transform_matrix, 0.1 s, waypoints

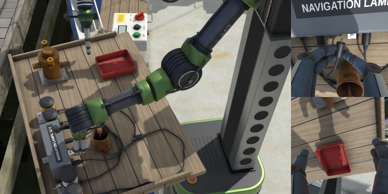R 595 -165 138, 5 6 -100, 2 -100 -5, 126, tips 0 -75 146, 12 74 147, -12 74 147. L 657 317 64, 10 7 -99, 7 -100 -6, 9, tips 0 13 144, 12 -14 146, -12 -13 147. Base. Camera 548 1153 1241, -10 -66 -75, -99 15 0
right matrix: 0.998 0.024 0.055 0.595 0.021 -0.998 0.056 -0.165 0.056 -0.055 -0.997 0.138; gripper: 0.126; thumb: 0.000 -0.075 0.146; index: 0.012 0.074 0.147; middle: -0.012 0.074 0.147
left matrix: 0.993 0.070 0.098 0.657 0.064 -0.996 0.065 0.317 0.102 -0.059 -0.993 0.064; gripper: 0.009; thumb: 0.000 0.013 0.144; index: 0.012 -0.014 0.146; middle: -0.012 -0.013 0.147
base: 0.000 0.000 0.000

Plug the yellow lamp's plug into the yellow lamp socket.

right matrix: 0.998 0.024 0.056 0.595 0.021 -0.998 0.057 -0.166 0.057 -0.056 -0.997 0.138
left matrix: 0.951 0.301 0.071 0.658 0.295 -0.951 0.088 0.308 0.094 -0.063 -0.994 0.047; gripper: 0.000; thumb: 0.000 -0.010 0.133; index: 0.012 0.005 0.137; middle: -0.012 0.008 0.138
base: 0.001 0.000 0.000
